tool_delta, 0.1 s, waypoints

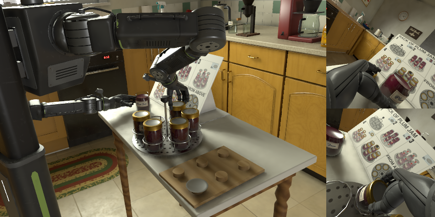R 23 426 1045, 1 100 -2, 56 1 83, 59, tips 13 6 105, 18 76 105, 3 78 105, -10 74 102, -23 74 92. L -173 476 1235, 97 18 -19, -19 0 -98, 81, tips 13 11 103, 17 -86 105, 3 -90 105, -10 -90 102, -24 -88 86. Base. Camera 532, -3 39 92, 100 7 0

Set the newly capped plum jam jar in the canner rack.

R500500497500500500502t500499500i500501500m500501500r500501500l500500500 L509500548t500500500i500497498m500500500l499499499 B500500500
